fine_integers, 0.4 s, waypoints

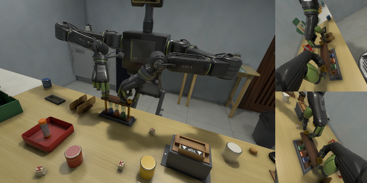R 423 -64 133, 0 -1 -100, 82 57 -1, 27, tips 15 25 124, 24 68 125, 7 68 125, -10 41 58, -22 41 52. L 427 70 134, -2 0 -100, -32 95 0, 24, tips 15 -28 124, 24 -68 126, 6 -67 125, -10 -43 56, -22 -42 51. Base. Camera 912 278 466, -83 -29 -48, -37 93 7
42288,-6444,13256,14625,27765,-216,2731,1509,2545,12388,2386,6765,12480,661,6786,12483,-981,4130,5788,-2204,4120,5171,42703,6988,13396,5015,-30849,-25,2430,1509,-2791,12413,2386,-6791,12554,612,-6652,12470,-1045,-4261,5600,-2186,-4170,5126,0,0,0

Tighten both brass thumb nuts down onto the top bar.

42369,-6418,13325,5460,30935,-90,2887,1509,2440,12387,2385,6778,12480,659,6798,12495,-982,4038,6314,-2084,3965,5872,42602,6949,13230,13992,-27901,-112,2783,1518,-2533,12408,2380,-6844,12549,612,-6751,12470,-1034,-4138,6265,-2086,-3849,5592,-5,-8,0
